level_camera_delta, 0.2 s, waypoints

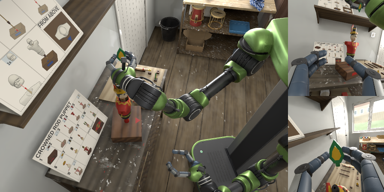R -111 531 604, -15 6 99, 99 5 15, 30, tips 0 -24 145, 12 22 146, -12 24 146. L 98 881 308, -87 -20 44, 45 -1 89, 46, tips 0 32 146, 12 -31 147, -12 -31 146. Base. Camera 1877, -3 80 60, 100 4 0

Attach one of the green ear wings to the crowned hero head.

R483563487500506500485t500512496i500491497m500488496 L500500500500500500501t500500499i500500500m500500500 B500500500
